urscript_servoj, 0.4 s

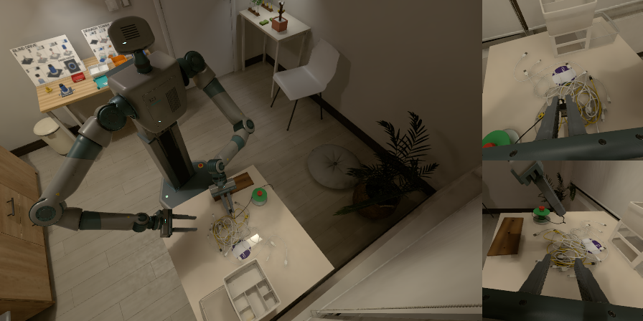R joints 31 73 -76 113 -49 1 -78, 508 -284 138, 55 65 -52, 76 -65 0, 50. L joints 45 9 -72 101 17 -79 -129, 615 -120 162, 56 -29 -78, -46 -89 -1, 14. Torso joints 824. Base. Camera 956 -408 1290, -37 42 -83, 77 64 -2
servoj([0.5430, 1.2689, -1.3340, 1.9705, -0.8518, 0.0172, -1.3554]) # right
rq_move(155) # right
servoj([0.7939, 0.1619, -1.2599, 1.7630, 0.2989, -1.3815, -2.2585]) # left
rq_move(226) # left
set_torso([0.824])
set_base([0.000, 0.000, 0.0000])

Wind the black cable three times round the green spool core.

servoj([0.5464, 1.2711, -1.3366, 1.9731, -0.8515, 0.0168, -1.3542]) # right
servoj([0.8452, 0.1685, -1.1822, 1.4518, 0.2719, -1.1217, -2.2956]) # left
rq_move(255) # left
set_torso([0.823])
set_base([0.000, 0.000, 0.0001])
